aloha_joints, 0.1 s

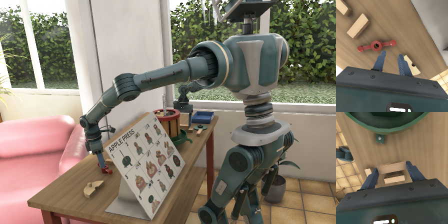R joints 65 16 -90 65 -97 70 -72, 498 -45 73, -10 18 -98, 87 49 0, 75. L joints 73 69 -109 63 -70 60 -127, 408 541 78, -4 -13 -99, -91 40 -1, 34. Torso joints 438. Base. Camera -655 1003 648, 74 -60 -30, -65 -76 -6
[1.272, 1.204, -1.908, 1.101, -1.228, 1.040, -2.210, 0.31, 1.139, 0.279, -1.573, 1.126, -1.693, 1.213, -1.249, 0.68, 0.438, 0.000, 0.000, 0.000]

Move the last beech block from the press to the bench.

[1.237, 1.252, -1.885, 1.035, -1.222, 1.071, -2.498, 0.31, 1.118, 0.270, -1.579, 1.091, -1.700, 1.188, -1.273, 0.59, 0.438, 0.000, 0.000, 0.000]
